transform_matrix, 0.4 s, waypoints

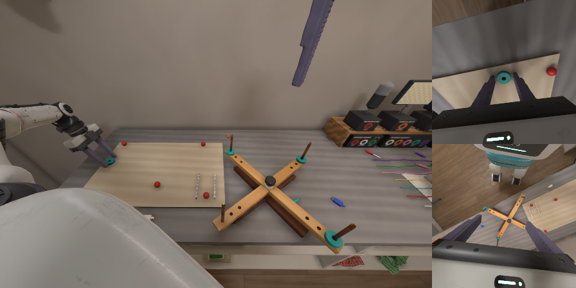R 372 7 474, 0 0 -100, 0 100 0, 128. L 230 739 27, 14 -22 -97, 85 53 1, 52. Base. Head 36 40. Camera 139 49 527, 62 44 -64, 58 -81 0
right matrix: -1.000 0.000 0.000 0.372 0.000 1.000 0.000 0.007 0.000 0.000 -1.000 0.474; gripper: 0.128
left matrix: -0.506 0.851 0.141 0.230 0.822 0.525 -0.219 0.739 -0.260 0.005 -0.966 0.027; gripper: 0.052
base: 0.000 0.000 0.000
head: 0.620 0.700

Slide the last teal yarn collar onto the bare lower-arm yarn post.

left matrix: -0.506 0.851 0.139 0.230 0.822 0.525 -0.220 0.739 -0.260 0.003 -0.966 0.027; gripper: 0.000
